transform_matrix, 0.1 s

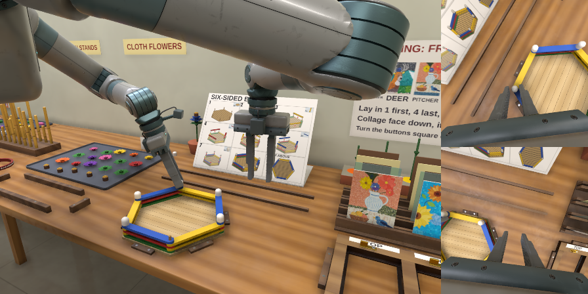R 560 -198 122, 0 0 -100, 49 -87 0, 36. L 451 36 54, 28 -17 -94, -52 -85 0, 27. Base. Camera 50 -682 440, 59 74 -32, 78 -62 -1
right matrix: 0.874 0.486 0.001 0.560 0.486 -0.874 0.000 -0.198 0.001 0.001 -1.000 0.122; gripper: 0.036
left matrix: 0.806 -0.519 0.285 0.451 -0.489 -0.855 -0.174 0.036 0.334 0.001 -0.943 0.054; gripper: 0.027
base: 0.000 0.000 0.000

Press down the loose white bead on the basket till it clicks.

right matrix: 0.874 0.486 0.001 0.560 0.486 -0.874 0.001 -0.198 0.001 0.000 -1.000 0.122
left matrix: 0.845 -0.519 0.130 0.453 -0.513 -0.855 -0.077 0.035 0.151 -0.002 -0.988 0.064
